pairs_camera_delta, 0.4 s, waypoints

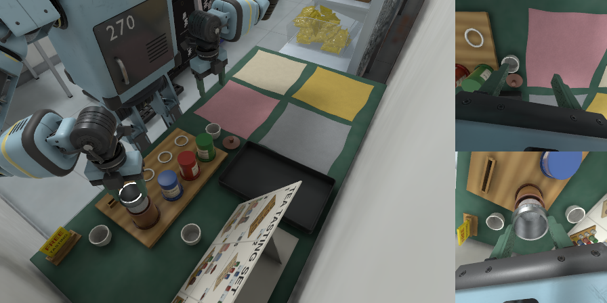R -238 103 657, 6 68 73, 99 -14 5, 56. L -51 -213 893, 5 62 78, 73 -56 39, 75. Base. Camera 729, -4 -62 -78

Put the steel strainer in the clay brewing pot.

R: position x=+0 y=+6 z=+8 grip=-3 | base forward=+0 left=+0 turn_left=+0.0
